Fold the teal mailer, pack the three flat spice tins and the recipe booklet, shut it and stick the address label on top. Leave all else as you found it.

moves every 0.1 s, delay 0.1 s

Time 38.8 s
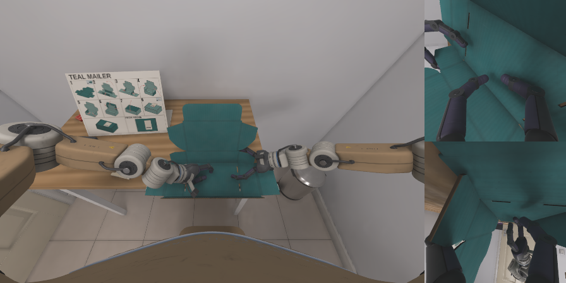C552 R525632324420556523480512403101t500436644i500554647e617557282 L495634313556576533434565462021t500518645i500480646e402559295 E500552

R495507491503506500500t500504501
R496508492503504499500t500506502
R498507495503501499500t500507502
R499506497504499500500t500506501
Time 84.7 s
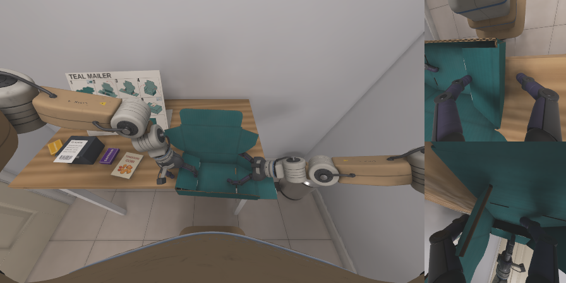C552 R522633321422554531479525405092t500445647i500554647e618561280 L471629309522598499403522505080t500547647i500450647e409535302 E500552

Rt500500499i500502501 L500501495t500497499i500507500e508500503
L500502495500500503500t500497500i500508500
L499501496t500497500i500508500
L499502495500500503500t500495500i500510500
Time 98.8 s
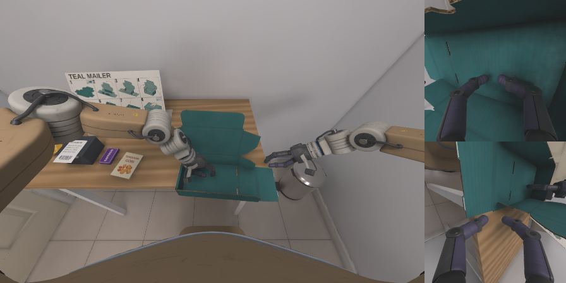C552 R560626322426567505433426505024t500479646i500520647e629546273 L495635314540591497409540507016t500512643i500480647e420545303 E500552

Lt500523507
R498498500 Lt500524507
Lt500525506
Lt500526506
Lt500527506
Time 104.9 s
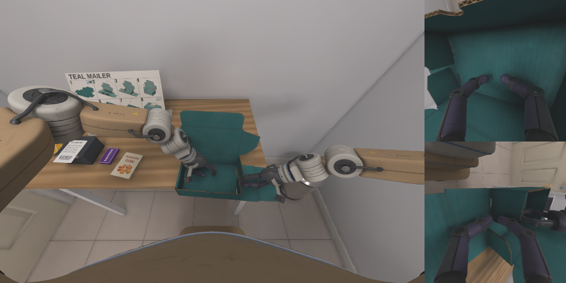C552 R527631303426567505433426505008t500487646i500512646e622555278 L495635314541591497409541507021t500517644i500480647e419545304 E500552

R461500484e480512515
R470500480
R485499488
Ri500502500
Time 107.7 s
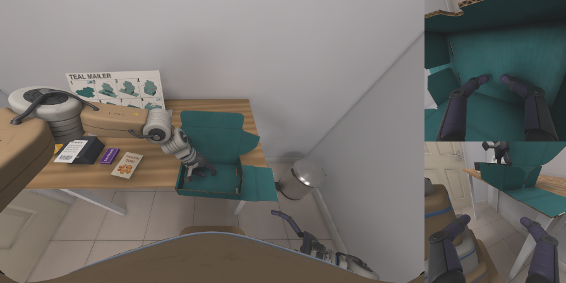C552 R551646268417520552553500585093t500445646i500555646e628578235 L495635314541591497409541507021t500518644i500480647e419545304 E500552

R501511527
R502499533
R502483524e510485515
R500471510
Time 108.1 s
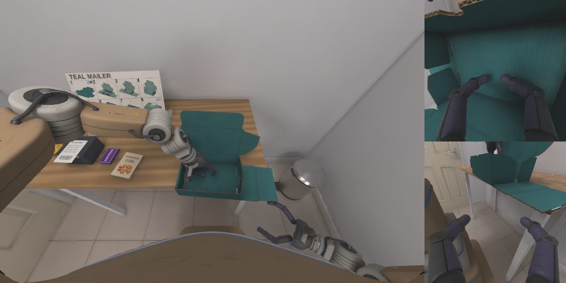C552 R552646279417521552553500585093t500445646i500555646e628577240 L495635314541591497409541507021t500517644i500480647e419545304 E500552

R498464503
R496462501501499499500
R491463501507498496500
R486466503514496492500i500499500
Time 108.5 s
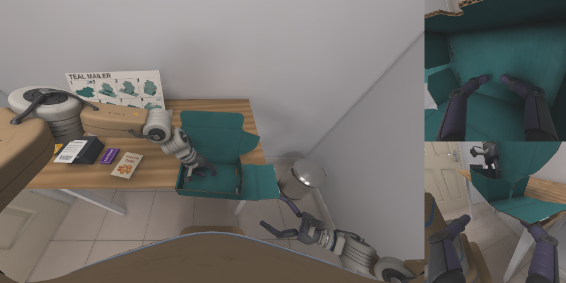C552 R551631280418522552553495585093t500445646i500555646e635566240 L495635314541591497409541507021t500517644i500480647e419545304 E500552

R479470506520494488500i500499501
R474474508524493485500
R470480508525493485500
R467484509524494486500 Lt500528506
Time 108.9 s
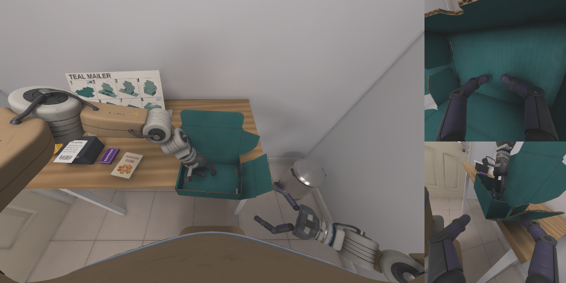C552 R541621283417522552541459582092t500445646i500554647e636564242 L495635314541591497409541507021t500517644i500480647e419545304 E500552

R465488509521497488500e488519514
R466492509517498491500
R474495514511498494500
R484497519505497495500
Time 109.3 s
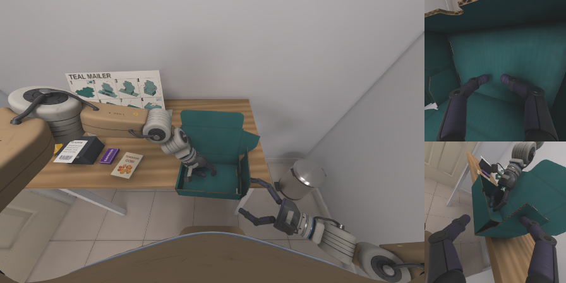C552 R528617288418519554530435570092t500445646i500554647e630572248 L495635314541591497409541507020t500517644i500480647e420545304 E500552

R486498518500493494500
R485500514496489492500i500500499
R483502510491490490500
R481503508486492488500
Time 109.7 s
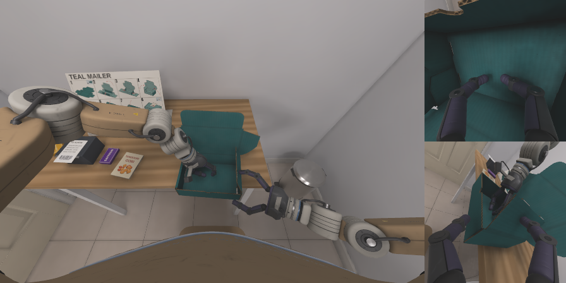C552 R522618294415530543515436575093t500445646i500555646e629569257 L495635314541591497409541507021t500517644i500480647e419545304 E500552

R482505506482496488500
R483506506478501488500
R486508506476504489500i500499501e482487539
R490509505477503490500 Lt500529505
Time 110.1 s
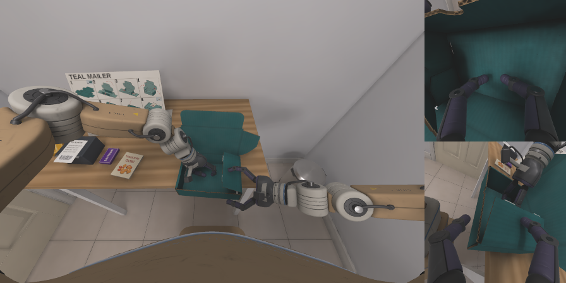C552 R515621297421554530506459591093t500445646i500555646e624564271 L495635314541591497409541507020t500517644i500480647e420545304 E500552

R496509499485495490500
R501509493493486490500i500498501
R505507490498480488500
R507504492501478486500
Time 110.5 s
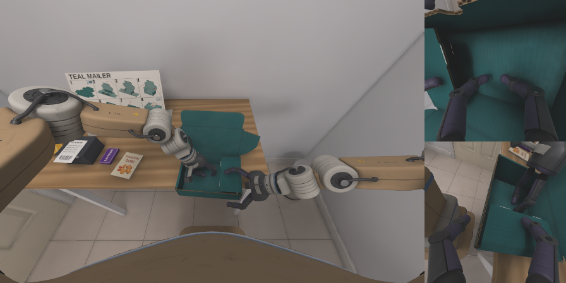C552 R516625294428568510486471595094t500445646i500556647e618557281 L495635314541591497409541507021t500517644i500480647e420545304 E500552

R508501495503478484500i500496500
R508500497504478483500
R508500500506478483500i500495500e470472528
R508500502509477483500
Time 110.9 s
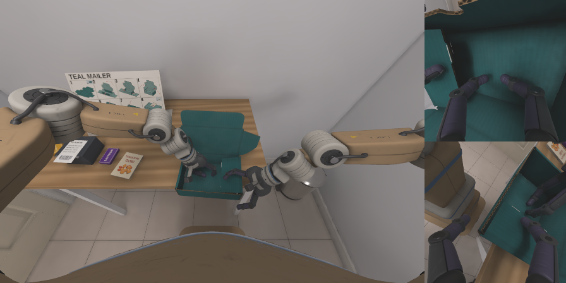C552 R520626293445583495451472583093t500445646i500555646e610547292 L495635314541591497409541507021t500517644i500480647e420545304 E500552

R507500505511476484500
R507501508513475485500
R506501509513476487500
R505501509511480490500i500497501
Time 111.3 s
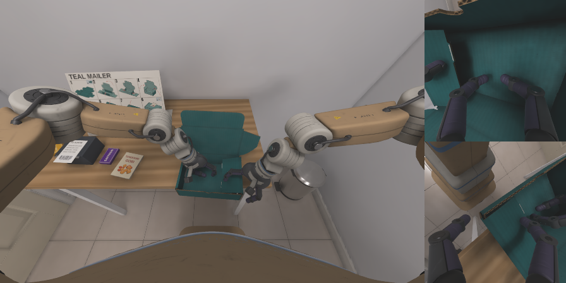C552 R524627296465594495420473554092t500445646i500554646e598539299 L496635314541591497409541507021t500517644i500480647e420545304 E500552

R503500506507488494500
hold
hold
hold
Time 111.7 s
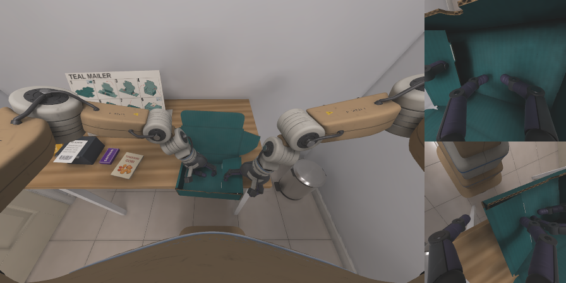C552 R525627298470595498414474544092t500445646i500554647e595537300 L496635314541591497409541507021t500517644i500480647e420545304 E500552

R500500506505489496500t500505500i500499500
R501500512510478494500i500500499
R500501515510476495500i500501500
R499502513507480497500t500502500e489493503
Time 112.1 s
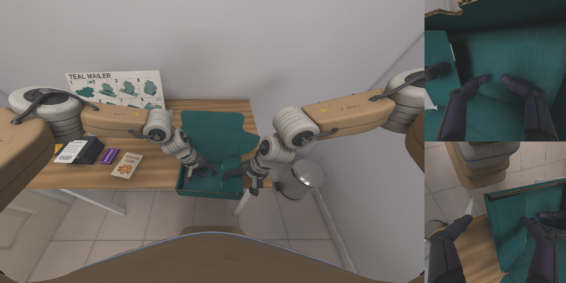C552 R526627302476597501405476519089t500450646i500555646e591535302 L496635314541591497409541507021t500517644i500480647e420545304 E500552

R498502508504487498500i500499501
R498502503502495498500t500497500
R498502500500500498500t500503500i500488501
R498503498500501498500
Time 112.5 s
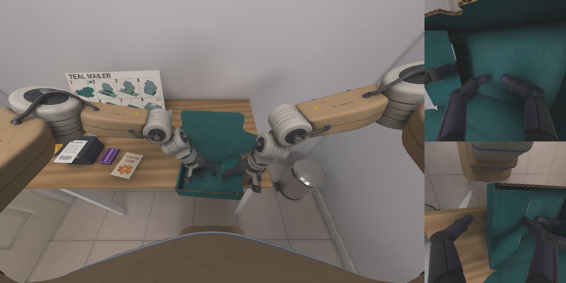C552 R526628305478597502403478507088t500450646i500555647e588533302 L496635314541591497409541507021t500517644i500480647e420545304 E500552

R498502497500500497500 Lt500529506
R499502496500500497500t500503500i500491500
R499501495500500497500i500492500
R499502495500500497500t500503500i500492500
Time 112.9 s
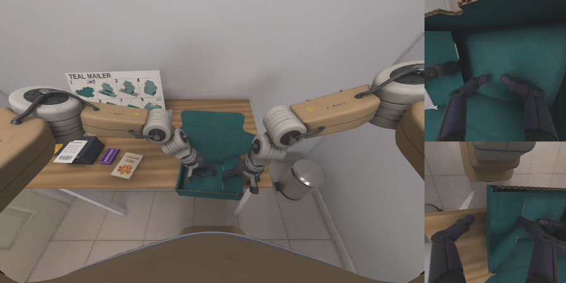C552 R525629303481598502402481507077t500455646i500549647e585533303 L496635314541591497409541507020t500517644i500480647e420545304 E500552

R499502495500500497500t500503500i500492500
R499502495t500504500i500492500
R499501495499500498500t500506500i500490500
R500502495499500497500t500506500i500490500
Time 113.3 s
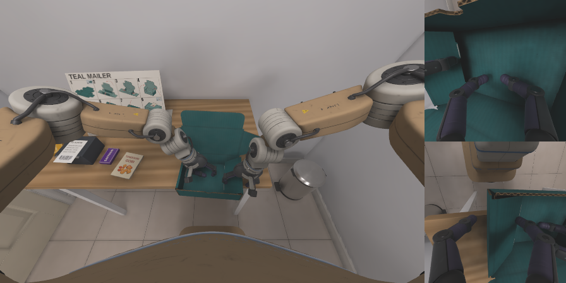C552 R525630302484599501402484507068t500459646i500544647e582534304 L496635314541591497409541507021t500517644i500480647e420545304 E500552

R500502495500500497500t500505500i500490500
R500502496500500497500t500505499i500490499
R501501496500499497500t500505499i500490499
R501501497500500497500t500505500i500490499
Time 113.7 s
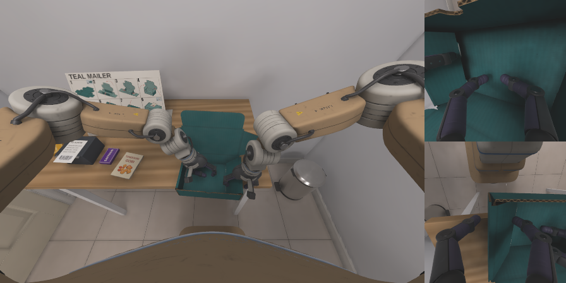C552 R525631300488599501401488507054t500466645i500538646e579534304 L496635314541591497409541507020t500517644i500480647e420545304 E500552

R502501498500500498500t500504500i500490499
R502501499t500504500i500490499
R502501499500500499500t500504500i500490499
R502501499500500500500t500504500i500490499
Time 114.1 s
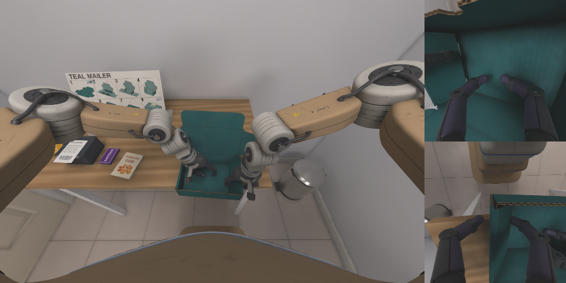C552 R526632300490600501401490507045t500472645i500533646e578534304 L496635314541591497409541507020t500517644i500480647e420545304 E500552

R501502499500500504500t500504500i500490499
R501502500500500507500t500504499i500490498
R501501500501500505500t500504499i500490498
Rt500505499i500489498
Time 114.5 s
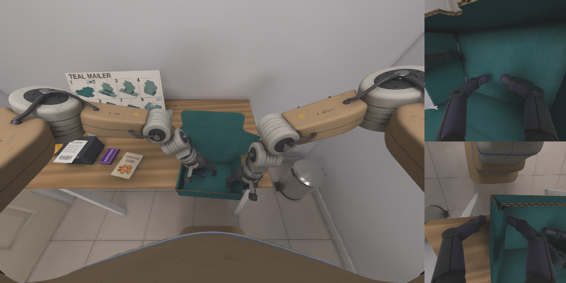C552 R526633300484599501402484507034t500477645i500528646e583536303 L496635314541591497409541507020t500517644i500480647e420545304 E500552

R500498499t500505499i500488497
Rt500505499i500487497
R500497500t500506499i500487497 Lt500530506
R501497500t500506499i500486496 Lt500530505
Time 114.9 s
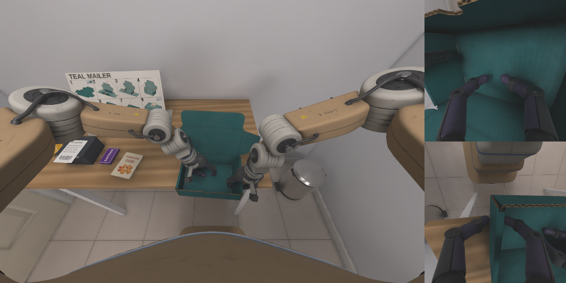C552 R526633300484599502402484507022t500483643i500522645e583536303 L496635314541591497409541507020t500517644i500480647e420545304 E500552

Rt500506499i500485496
Rt500507498i500483494
Rt500507498i500481494
Rt500508497i500479492
Rt500509497i500478492
Rt500510496i500477491
Rt500511496i500475491
R502497500t500511495i500474489
R502495500t500512495i500473489
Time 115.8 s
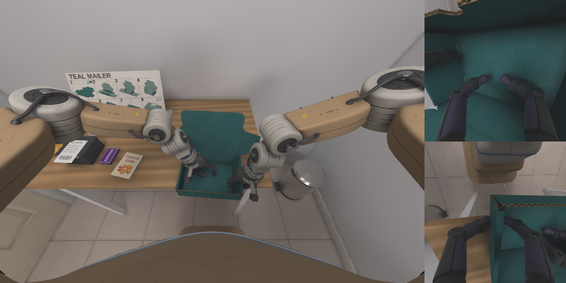C552 R526633300484599502402483507019t500485644i500521646e584536303 L496635314541591497409541507020t500517644i500480647e420545304 E500552

R502494500500500500500t500513494i500472487
R502494500t500515493i500470486
R501494500t500516493i500469485 Lt500531506
R501494500i500468485
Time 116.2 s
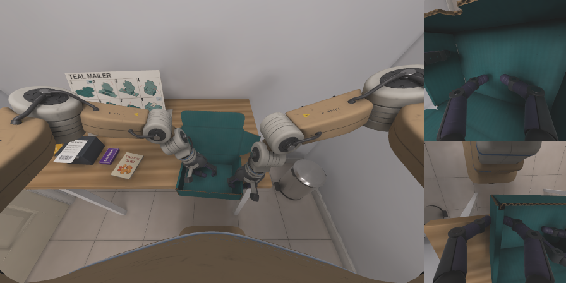C552 R526632300484599501402483507017t500486644i500520646e584535303 L496635313541591497409541507020t500517644i500480647e420545303 E500552

Rt500517492i500467484
Rt500518491i500466483 Lt500531505
R501495500t500519490i500466482
Rt500520490i500465481
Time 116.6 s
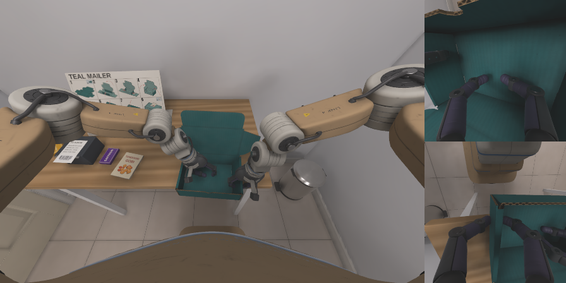C552 R526631300484599501402484507016t500486644i500519646e584535303 L496635313541591497409541507021t500517644i500480647e420545303 E500552

hold
Rt500522488i500464480
Rt500523488i500466480
Rt500524487i500470482
